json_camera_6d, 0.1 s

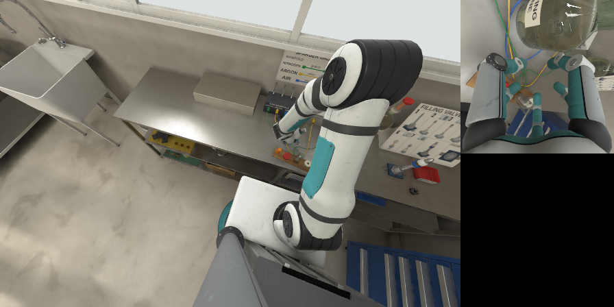R 356 -108 874, 52 -3 85, 79 39 -47, 66, tips 0 -41 147, 39 -13 146, 24 33 147, -24 33 146, -39 -13 146. Base. Camera 908, 0 -40 -92
{"arm": {"position": [0.356, -0.108, 0.874], "rotation": [0.315, -0.920, -0.231, 0.792, 0.389, -0.471], "gripper": 0.066, "thumb": [0.000, -0.041, 0.147], "index": [0.039, -0.013, 0.146], "middle": [0.024, 0.033, 0.147], "ring": [-0.024, 0.033, 0.146], "little": [-0.039, -0.013, 0.146]}, "base": [0.000, 0.000, 0.000]}

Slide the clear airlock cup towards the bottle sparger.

{"arm": {"position": [0.380, -0.066, 0.854], "rotation": [0.313, -0.940, -0.134, 0.790, 0.336, -0.513], "gripper": 0.066, "thumb": [0.000, -0.041, 0.147], "index": [0.039, -0.013, 0.146], "middle": [0.024, 0.033, 0.147], "ring": [-0.024, 0.033, 0.146], "little": [-0.039, -0.013, 0.146]}, "base": [0.000, 0.000, 0.000]}
